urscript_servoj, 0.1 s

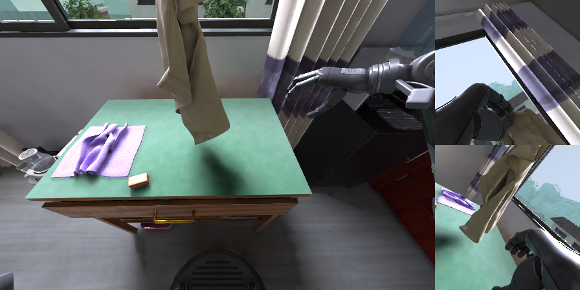R joints 64 56 -20 101 102 -73 -24, 527 -240 389, 23 37 -90, 47 77 44, 66, tips 15 6 125, 21 87 125, 4 87 126, -12 88 121, -28 89 109. L joints 128 18 -39 65 62 -60 16, 588 63 848, 72 -48 -50, -42 28 -87, 0, tips 18 -51 120, 22 -62 127, 4 -54 124, -13 -51 122, -27 -53 109. Torso joints 170. Base. Head 0 39. Camera 170 -1 631, 65 0 -76, 0 -100 0
servoj([1.1236, 0.9688, -0.3440, 1.7706, 1.7864, -1.2819, -0.4226]) # right
rq_move(80) # right
set_thumb([0.015, 0.006, 0.125]) # right
set_index([0.021, 0.087, 0.125]) # right
set_middle([0.004, 0.087, 0.126]) # right
set_ring([-0.012, 0.088, 0.121]) # right
set_little([-0.028, 0.089, 0.109]) # right
servoj([2.2374, 0.3143, -0.6831, 1.1269, 1.0812, -1.0533, 0.2708]) # left
rq_move(255) # left
set_thumb([0.018, -0.051, 0.120]) # left
set_index([0.022, -0.062, 0.127]) # left
set_middle([0.004, -0.054, 0.124]) # left
set_ring([-0.013, -0.051, 0.122]) # left
set_little([-0.027, -0.053, 0.109]) # left
set_torso([0.170])
set_base([0.000, 0.000, 0.0000])
set_head([0.0001, 0.6800])

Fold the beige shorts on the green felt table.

rq_move(81) # right
set_thumb([0.015, 0.007, 0.125]) # right
set_thumb([0.021, -0.080, 0.100]) # left
set_index([0.019, -0.032, 0.113]) # left
set_middle([0.004, -0.044, 0.119]) # left
